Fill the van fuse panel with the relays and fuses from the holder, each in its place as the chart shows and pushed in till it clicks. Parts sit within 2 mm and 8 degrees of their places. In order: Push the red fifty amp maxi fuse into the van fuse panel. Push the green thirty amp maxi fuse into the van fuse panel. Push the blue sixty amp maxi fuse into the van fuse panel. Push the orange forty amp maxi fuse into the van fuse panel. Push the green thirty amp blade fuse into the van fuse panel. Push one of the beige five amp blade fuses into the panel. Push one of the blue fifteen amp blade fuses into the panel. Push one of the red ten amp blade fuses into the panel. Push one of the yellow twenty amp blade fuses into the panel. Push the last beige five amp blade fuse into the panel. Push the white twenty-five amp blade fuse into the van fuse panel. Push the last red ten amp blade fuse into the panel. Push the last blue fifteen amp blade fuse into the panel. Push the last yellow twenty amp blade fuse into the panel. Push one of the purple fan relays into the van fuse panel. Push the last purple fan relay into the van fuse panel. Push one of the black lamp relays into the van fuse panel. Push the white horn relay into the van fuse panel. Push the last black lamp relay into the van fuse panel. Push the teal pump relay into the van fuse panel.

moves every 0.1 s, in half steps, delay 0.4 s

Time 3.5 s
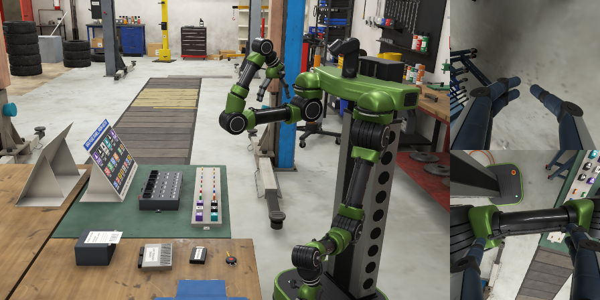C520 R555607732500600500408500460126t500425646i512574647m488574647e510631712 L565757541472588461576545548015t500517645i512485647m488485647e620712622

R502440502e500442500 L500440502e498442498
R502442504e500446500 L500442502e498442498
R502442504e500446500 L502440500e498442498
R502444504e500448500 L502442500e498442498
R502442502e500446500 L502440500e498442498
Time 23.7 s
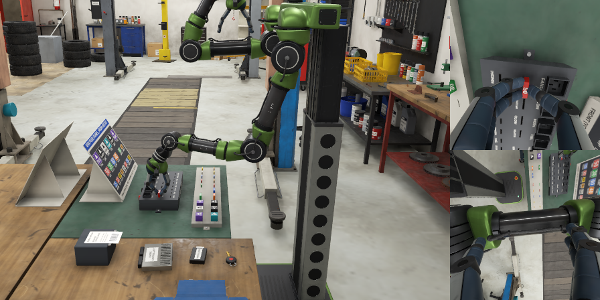C520 R511537759500600500400500498126t500425646i512574647m488574647e462561758 L431699673505600500400505497003t500511644i512491646m488491646e531642655

L550448511
L582458520i500497500m500497500
L607476528t500501500i500497500m500497500
L623500531t500502500i500497500m500497500
L629516533t500502501
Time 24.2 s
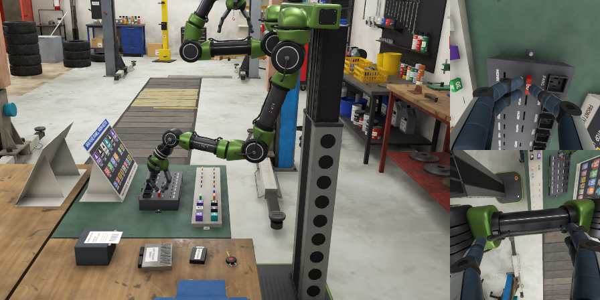C520 R511537759500600500400500498126t500425646i512574647m488574647e462561758 L433695673505600500400505497009t500515645i512488646m488488646e532642655

L627528531i500498501
L621538531m500499501
L605544526
L586546520
L556544513
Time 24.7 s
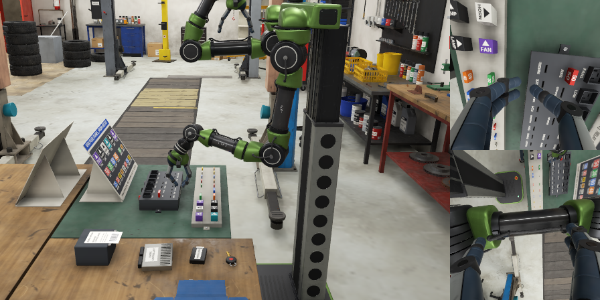C520 R511537759500600500400500498126t500425646i512574647m488574647e462561758 L456692679505600500400505497014t500516645i512485646m488485646e550645652

L532542507
L514536502500502500500
L506528502
L504518502
hold
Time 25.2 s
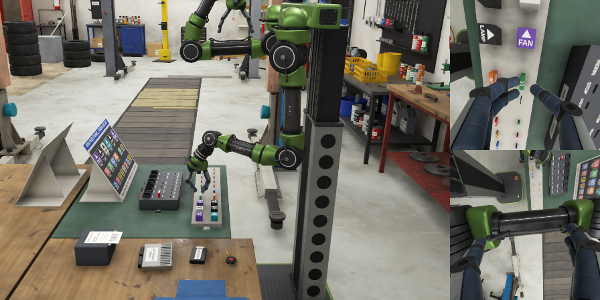C520 R511537759500600500400500498126t500425646i512574647m488574647e462561758 L474701684505600500400505497016t500517646i512484647m488484647e565645645

hold
hold
hold
L500502500t500495500i500505500m500505500
L500504500i500506500m500506500
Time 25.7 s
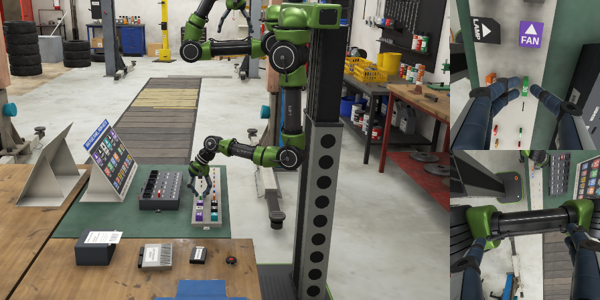C520 R511537759500600500400500498126t500425646i512574647m488574647e462561758 L475706684505600500400505498016t500517646i512484647m488484647e566645645

Lt500494500m500506500
Lt500494500i500506500m500506500
Lt500499499i500502499m500502499
L502496498t500492496i500507497m500507497
L500480498t500484491i500513493m500513493
L492458500t500479489i500516492m500517492
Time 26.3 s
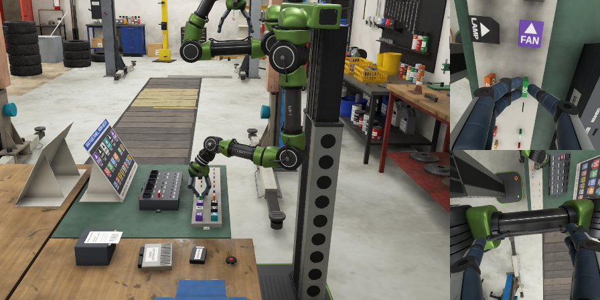C520 R511537759500600500400500498126t500425646i512574647m488574647e462561758 L475707684505600500400505498007t500512646i512488647m488489647e566645645

L462440501
L428432502
L396440502
L378452501
L368464499
L368474499
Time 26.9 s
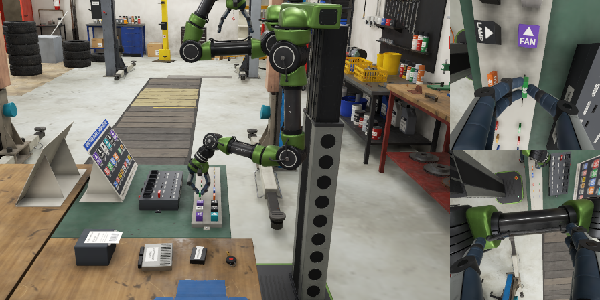C520 R511537759500600500400500498126t500425646i512574647m488574647e462561758 L473702684505600500400505498003t500510645i512490646m488490646e565645646

L378482499
L394490500
L418500500
L442508501
L466514499
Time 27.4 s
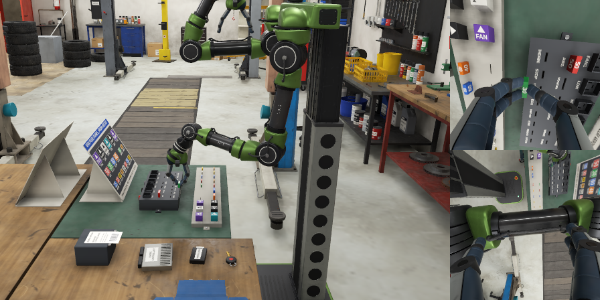C520 R511537759500600500400500498126t500425646i512574647m488574647e462561758 L449692684505600500400505498003t500510645i512490646m488490646e544644654

L486518500
hold
L502508500
hold
hold
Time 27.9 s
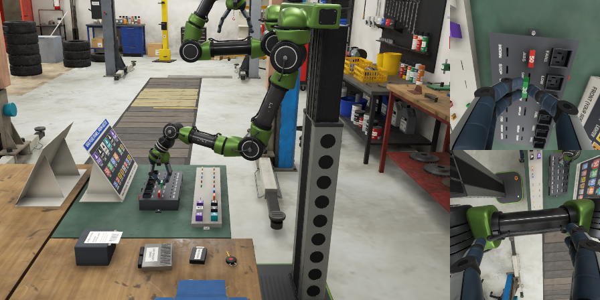C520 R511537759500600500400500498126t500425646i512574647m488574647e462561758 L432693685506600500400506498003t500510645i512490646m488490646e529641659

hold
L500502500500498500500
L500506500
L500510500502498500500
L502512500
hold
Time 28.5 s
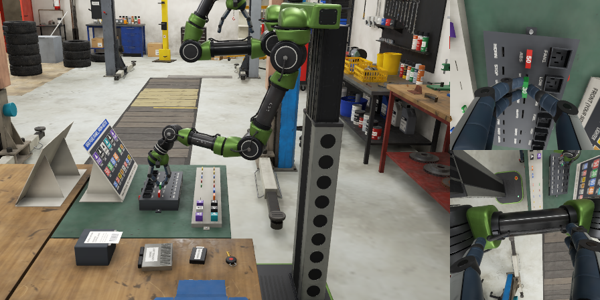C520 R511537759500600500400500498126t500425646i512574647m488574647e462561758 L431695685505600500400505498003t500510645i512490646m488490646e529640659

hold
hold
hold
L502508498
L502516498
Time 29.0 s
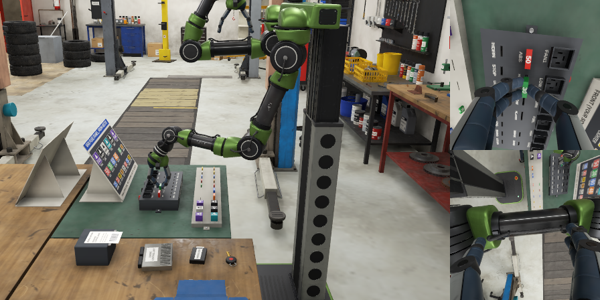C520 R511537759500600500400500498126t500425646i512574647m488574647e462561758 L431697685505600501400505497003t500510645i512490646m488490646e529640659

L502522498
L502520500
L504522500
L506528500
L506528498t500482491m500517492
hold
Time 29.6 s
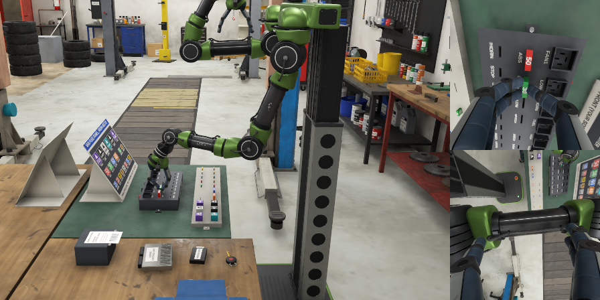C520 R511537759500600500400500498126t500425646i512574647m488574647e462561758 L431699685505600501400505497003t500510644i512490646m488490646e529640659

L506516498
L504508498t500482491m500516493
L504500500
L504494500
hold
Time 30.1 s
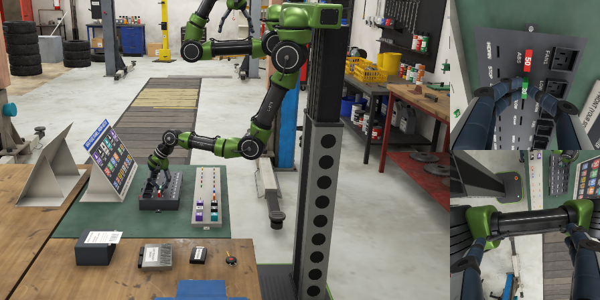C520 R511537759500600500400500498126t500425646i512574647m488574647e462561758 L431700685504600501400504497002t500510644i512490645m488490646e528640659

hold
hold
hold
L502496500
Lt500490496i500508497m500508497
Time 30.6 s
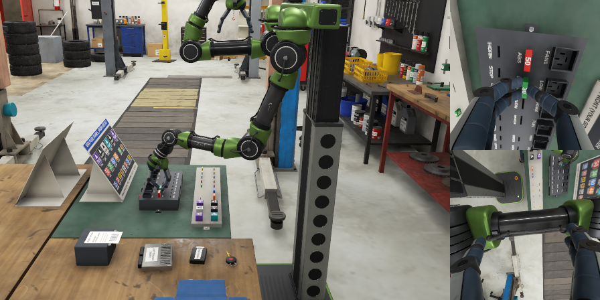C520 R510537759500600500400500498126t500425646i512574647m488574647e462561758 L431699685505600501400505497003t500510644i512490646m488490646e528640659

L502498500t500499500i500501500m500500501
L502492500t500501500i500499500m500499500
L502480500t500503500i500497500m500497500
L516466502m500497499
L542452509
L576454516t500501500i500498500m500498500
L605466524t500502500i500498500m500498500
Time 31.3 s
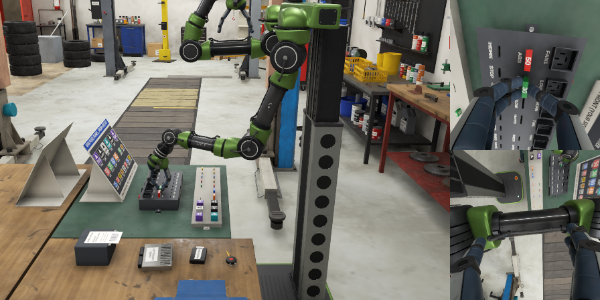C520 R511537759500600500400500498126t500425646i512574647m488574647e462561758 L431699685505600501400505497006t500512645i512489646m488489647e528640659

L625484527t500503500
L635500531i500498500
L635510531t500502501
L635518531
L633524531
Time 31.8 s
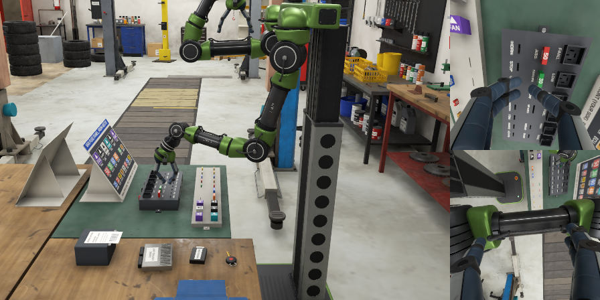C520 R511537759500600500400500498126t500425646i512574647m488574647e462561758 L440691687505600501400505497011t500514645i512486646m488486646e537643657

L633532529m500499500
L623536527
L607540524
L582540518
L552542511
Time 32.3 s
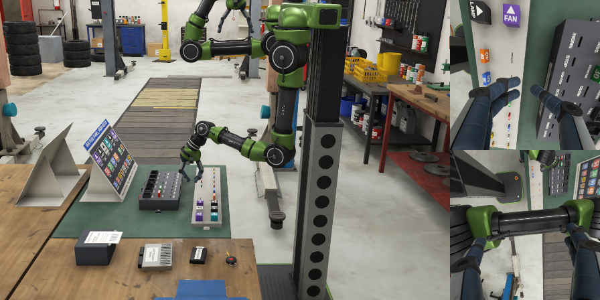C520 R511537759500600500400500498126t500425646i512574647m488574647e462561758 L468693694505600501400505497016t500517646i512484646m488485646e557646650

L528540505
L512534502
L506524500
hold
L504504500
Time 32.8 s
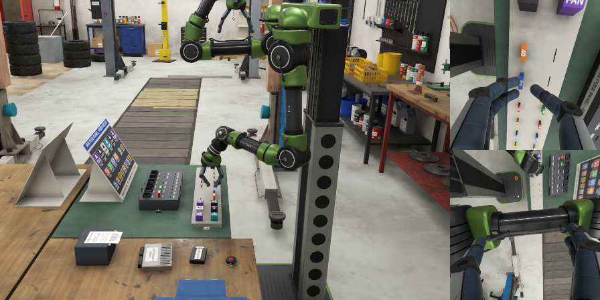C520 R511537759500600500400500498126t500425646i512574647m488574647e462561758 L488701698505600500400505497016t500517646i512484646m488484646e567645641

hold
L502500500
hold
Lt500495500i500503501m500503501
L502502500500502500500i500504501m500504501
